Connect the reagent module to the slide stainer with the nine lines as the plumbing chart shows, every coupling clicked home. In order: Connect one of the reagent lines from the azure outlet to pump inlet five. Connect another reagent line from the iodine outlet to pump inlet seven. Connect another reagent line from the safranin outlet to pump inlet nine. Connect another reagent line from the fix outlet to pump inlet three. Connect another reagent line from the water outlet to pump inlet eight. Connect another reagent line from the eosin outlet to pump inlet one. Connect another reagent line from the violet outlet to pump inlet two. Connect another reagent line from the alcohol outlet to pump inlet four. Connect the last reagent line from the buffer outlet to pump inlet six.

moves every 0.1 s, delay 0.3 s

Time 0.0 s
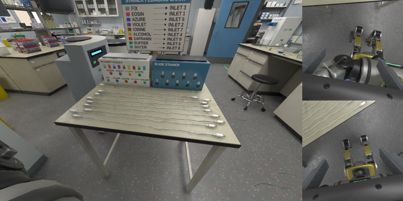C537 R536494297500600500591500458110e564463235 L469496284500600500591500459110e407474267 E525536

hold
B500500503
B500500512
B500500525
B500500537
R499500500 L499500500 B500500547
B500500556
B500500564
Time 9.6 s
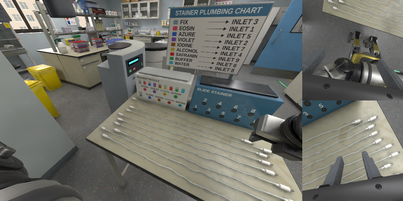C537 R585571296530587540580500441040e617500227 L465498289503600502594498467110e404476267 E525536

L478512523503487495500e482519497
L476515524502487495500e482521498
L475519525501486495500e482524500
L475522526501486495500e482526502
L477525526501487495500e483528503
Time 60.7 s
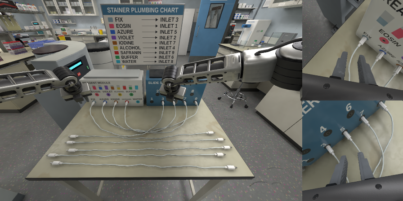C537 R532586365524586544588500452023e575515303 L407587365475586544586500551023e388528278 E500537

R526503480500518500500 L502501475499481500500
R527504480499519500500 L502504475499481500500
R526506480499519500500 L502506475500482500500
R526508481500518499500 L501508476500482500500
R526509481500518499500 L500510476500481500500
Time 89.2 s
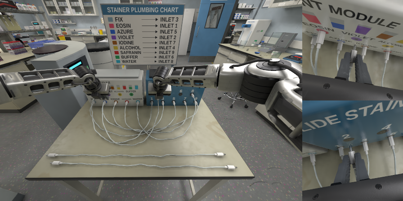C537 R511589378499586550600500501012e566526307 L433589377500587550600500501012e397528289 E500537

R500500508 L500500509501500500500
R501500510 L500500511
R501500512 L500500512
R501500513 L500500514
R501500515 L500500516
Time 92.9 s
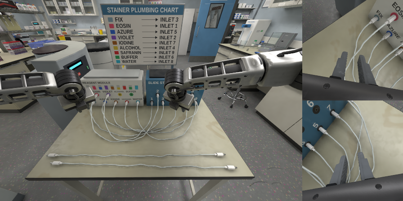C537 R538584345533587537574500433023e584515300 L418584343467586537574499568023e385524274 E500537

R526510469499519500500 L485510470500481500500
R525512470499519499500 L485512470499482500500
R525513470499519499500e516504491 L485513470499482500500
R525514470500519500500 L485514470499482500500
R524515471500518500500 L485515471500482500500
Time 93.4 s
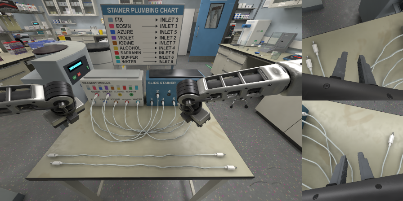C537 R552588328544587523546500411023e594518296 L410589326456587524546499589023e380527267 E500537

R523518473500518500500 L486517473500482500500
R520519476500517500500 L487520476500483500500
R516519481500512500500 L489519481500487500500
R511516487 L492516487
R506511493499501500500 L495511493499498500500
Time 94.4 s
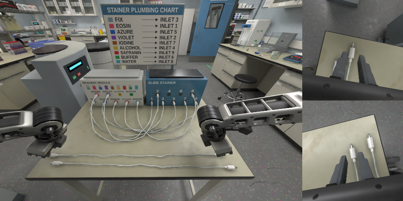C537 R571604305549587500501499400023e607526287 L398604304450587500501500600023e375533257 E500537

R507511501 L493511500500501500500
R507515501 L493516499e500501500
R505516501 L495516500e501501502
R503514500 L497513501e501501503
R501510500 L499510500
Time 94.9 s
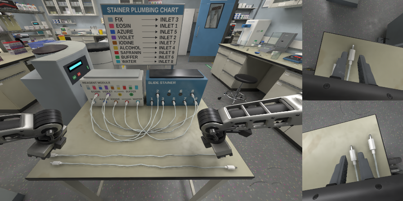C537 R573607306550586500501500400023e607527287 L396607303450587501502500600023e375534256 E500537

R500505500 L500505500
R500502500
hold
R500500500500500500477 L500500500500500500477
hold
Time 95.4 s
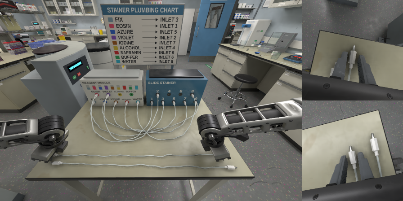C537 R574612306550586500501500400023e607530288 L395612304450587501502500600023e376534257 E500537

hold
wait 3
R499490506500499500500 L501491506
R497480513500497500500 L503481513500502500500
R495475518500491500500 L506473519500509500500
R493472521500484500500 L510470522500515500500
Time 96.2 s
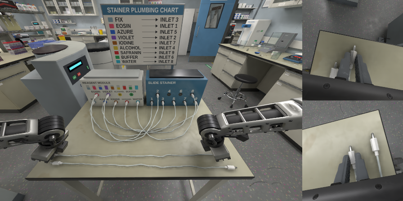C537 R574612306550587500501500400012e607530288 L395612304450587501502500600012e376534258 E500537

R490471522500481500500 L514470524501518501500
R487473523500481500500e494480502 L517472525500519501500
R485475524500481500500e493482503 L520474525500519500500
R483476525500481500500 L522476525500519500500
R481479525500481500500 L525479525500519500500
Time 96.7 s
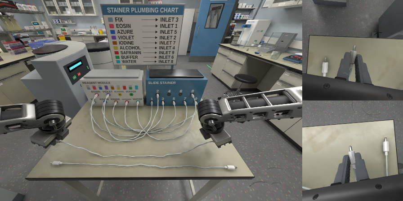C537 R571599315549587511522500402012e606523288 L399599314451587511521500598012e377531260 E500537

R479482526500481500500 L527482526500519500500
R478483527501481500500 L528484526500519499500
R477485526501481500500 L528486526500519499500
R476488527500481500500 L530489527501519500500
R475490528500481500500 L530491527501519500500e514491518
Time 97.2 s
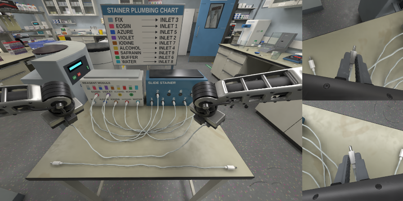C537 R561587329542587527555500417012e602515290 L412586328458586527555500584012e380526267 E500537

R475493528500481500500 L530494527500519500500
R475495528501481501500 L530495527500519500500
R475498528500481501500 L531498528500519500500
R476501529500481500500 L530501529500519499500
R477504530500480500500 L528504529500519499500
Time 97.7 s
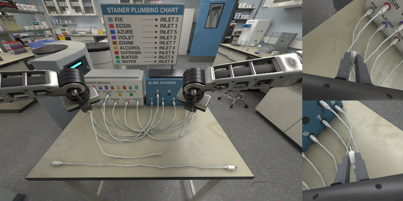C537 R547580344530586540581500441012e595513294 L428580343470587540581500559012e387522277 E500537

R479506531501480500500 L526506530501519500500
R482509532501481500500 L524509532501519500500
R484512532500482500500 L521512532500519500500
R488514530500483501500 L515514531500516500500
R492515527500486501500 L510515528501512500500
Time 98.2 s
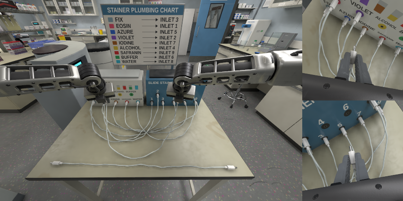C537 R534581360513587548597500475012e588516299 L444581359487587548596500527012e396523287 E500537

R496513521 L505513521501507499500
R498509515501498500500 L502509515
R500505507 L500505507500500500500
hold
hold
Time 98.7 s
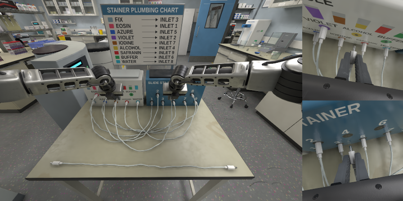C537 R528588375499587550600500501012e582523302 L451588374500587550600500501012e404528294 E500537

R500500500 L499500500
R500500501 L499500501
R500500504499500500500 L499500505500499500500
R500500508 L499500509
R500500509 L499500510499499500500
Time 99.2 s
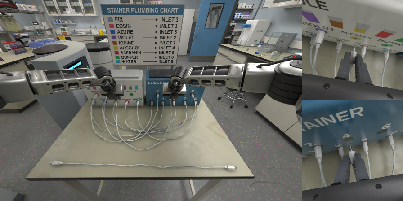C537 R528590377499586551600500501012e581524303 L452590376500586550600500501012e406529295 E500537

R500500508 L499500508
R499500508 L500500507
R499500508 L500499508
R500500510 L498500511
R500500512 L499500512
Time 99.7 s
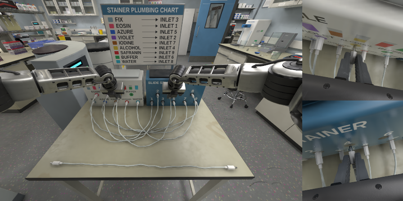C537 R528590381499587550600500501012e578525304 L451590380499587549600500502012e408529296 E500537

R500500513 L499500513
R500500514 L499500514
R500500514502499500500 L499500514503500500500
R500500510
hold
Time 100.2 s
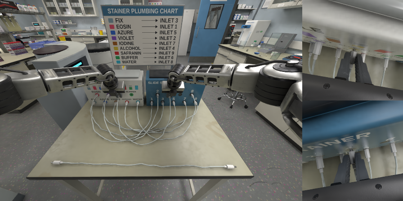C537 R528590384500588548600500501012e575527306 L451590383499588548600500502012e412530299 E500537

hold
R500500504 L499500504
R500500499e506493498 L499500499
R500500498 L499500498
hold
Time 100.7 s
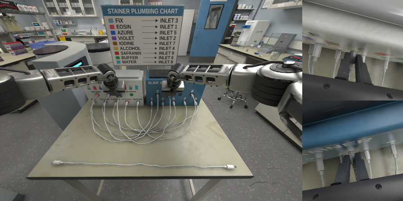C537 R528590385500588548600500501012e574527306 L451590384499588548600500502012e412530299 E500537

hold
R500500499500500500511 L499499499500500500511
hold
hold
L500500499
R501498499 L500499499
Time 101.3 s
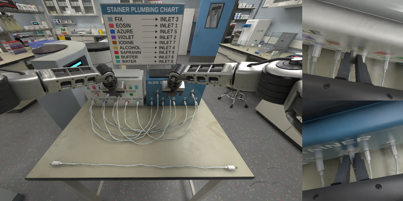C537 R528590384499587550600500502023e576525304 L451590383500587550600500501017e410530297 E500537

R501490495500501500500 L500491495500499500500e498491499
R501482488500504500500 L499482489500497500500
R506481477500510500500 L494481479500491500500
R512485468500516500500 L488486469500484500500
R516491464500519500500 L485491465500482500500
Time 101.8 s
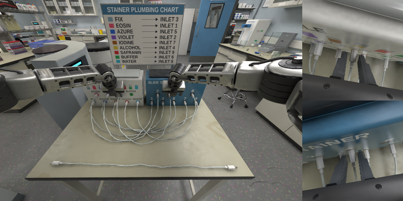C537 R528588382499587550600500501023e577524304 L451588382499587550600500502023e409528297 E500537

R518496462499519500500 L484496464499481500500
R519500462499519500500 L482500464499481500500
R520502462499520500500 L482501463500481500500
R520503462500520500500 L481503463500481500500
R520504462500520499500 L482504464499481500500
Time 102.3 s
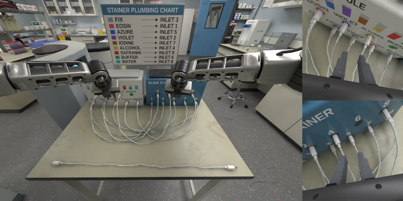C537 R535581366513587548596500474023e585516300 L445581366486587548596500529023e401522291 E500537

R520505462499520499500 L482505464499481500500
R520506462499519500500 L481505464499482500500
R519507462499519500500 L481506464499482500500
R520508463499520500500e509499494 L482507465500481501500e490501489
R520509463499520500500 L481509465500481501500e492501490
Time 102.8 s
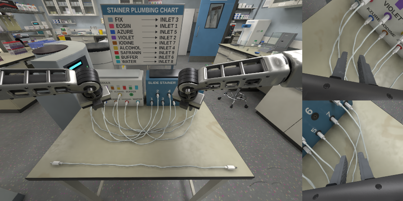C537 R546583345530587540580500441023e592513295 L435583346471587540580499560023e393522283 E500537

R520509463500519500500 L481509465499481500500
R520509463500519499500 L481510465499481500500
R519510464499520499500 L482511466499482500500
R519512465499520500500 L482512466500482500500
R519514465500519500500 L481514466500481500500
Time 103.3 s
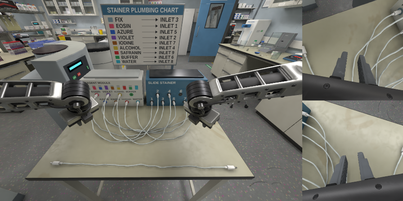C537 R557587325541587527554501416023e599514291 L425587326458587527554499584023e386524276 E500537

R520515465500519500500 L482515467500481500500
R519516467499519500500 L482517468499482500500
R517518470499518500500 L484519472499483500500
R515520474500515500500 L486519476500485500500
R511518482500509500500 L489517483500491500500
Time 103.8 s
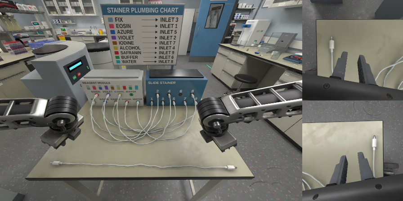C537 R568594306549587510520500402023e607519287 L415594307452587511522499598023e380529267 E500537

R507515488e504504497 L493514490
R504508495e500502499 L497508495
R501502499
hold
hold
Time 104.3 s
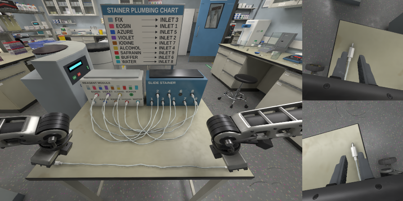C537 R575603294550587499498500400023e612525282 L408603296450587501500500600023e377533260 E500537

R504506501 L497506501500502500500
R508512501 L495513501500504501500
R508515500500500499500 L495516501499504501500
R505516500 L496516501
R502514500 L497514500500501500500
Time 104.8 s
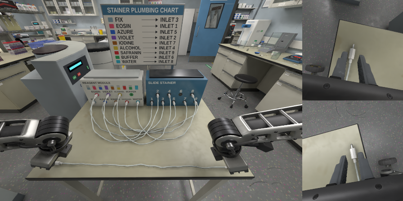C537 R576606293550587499498500400023e612526282 L407606296450587501503500600023e377533260 E500537

R501510500 L499509500
R500505500e502505499 L500504500
Le500498501
R500500500 L500500500
R500500500500500500477 L500500500500500500477
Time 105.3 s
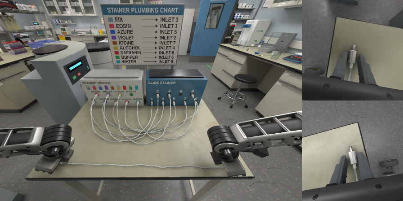C537 R578612293550586499498500400023e613530282 L406612296450586503506500600023e377535261 E500537

hold
hold
hold
hold
hold
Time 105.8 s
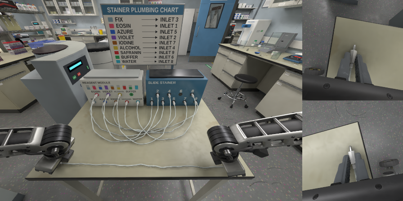C537 R578612293550586499498500400012e613530282 L406612296450586503506500600012e377535261 E500537

R499491505 L501492506
R498482512500498500500 L503483512500501500500
R497476518500492500500 L506475518500507500500
R495474521500486500500 L510471522500513500500
R493473523500483500500 L515470525500516500500
R492474525500482500500 L518472526500517500500
R490476526500482500500 L520475527500517500500e508485515
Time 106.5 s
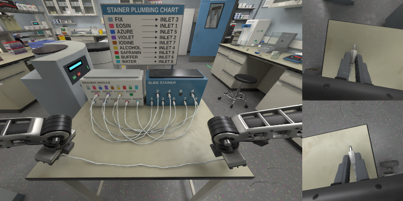C537 R577604299550587503507500400012e613527281 L408604302450586506513500599012e377533262 E500537

R489477527500482500500 L523477527500517500500e511486518
R488479528500482500500 L526479527500517500500
R487481529501482500500 L528482527500518500500
R486483529501482500500 L529484528501518500500
R486485530500482500500 L530486528500518499500
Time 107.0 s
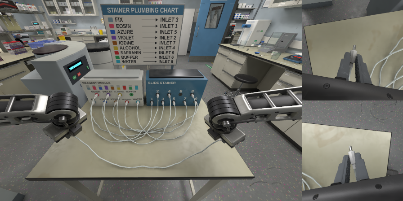C537 R572591313546587520540500408012e611519282 L419590316455587521544501590012e381526269 E500537

R485487531500482500500 L530489528500517499500
R485489532500482500500e493493505 L530490528501517500500
R485491532500481500500e492493505 L531492528501518500500
R484493532500481500500e492496506 L532494528500518500500
R484496533501482501500e492500507 L531496529500517500500
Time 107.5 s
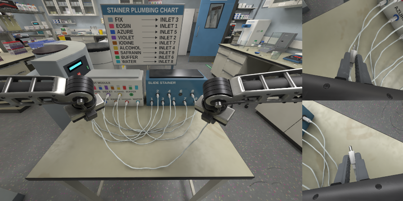C537 R564582330537587534568500427012e608515284 L435582332465587535571500571012e390522280 E500537

R484498533501482501500e492501507 L531498529500517500500
R485500533500482500500 L531501530500518500500
R486502533500482500500 L530503530500518499500
R487505533500482500500 L528505531501518499500
R488507533500482500500 L526507532501518500500
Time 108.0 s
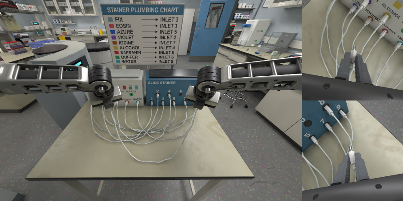C537 R555580348523587545589500455012e603513288 L452580348478587545590501543012e400520289 E500537

R489510534501482501500 L523510533500517500500e519506512
R491513533501482501500 L520512533500516499500e517507510
R493514530500485500500 L514514530501512499500
R495513526500489500500 L508514525501508500500
R497511520500494500500 L504511519500504500500
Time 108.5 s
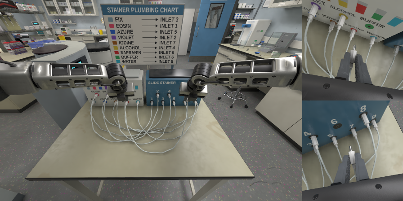C537 R548584366506587550599500487012e598517293 L466584365494587549599501512012e410523297 E500537

R500509513 L501508513
R500505506 L500505506
hold
hold
R500500500
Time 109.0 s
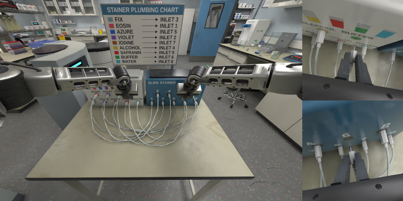C537 R546590377500587550600500501012e592522297 L469590376499587550600500501012e418528301 E500537

R500500501 L499500501
R500500504500499500500 L499499505
R500500508 L499500508
R500500509 L499500509
R500500508 L500500509
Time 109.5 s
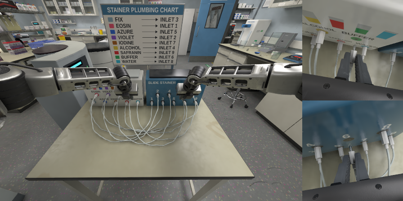C537 R546590378500587550600500501012e592523298 L469590377499587550600500501012e418528301 E500537

R500500508 L500500508
R500500508501500500500 L500500508
R500500510 L499500511
R500500512 L499500513
R500500513 L499500514
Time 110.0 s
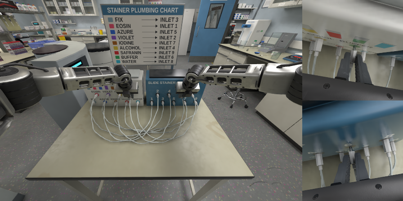C537 R546590382499587549600500502012e589524300 L469590381499587549600500501012e421529302 E500537

R500500514 L499500515
R500500513 L499500513
hold
hold
R500500504 L499500505
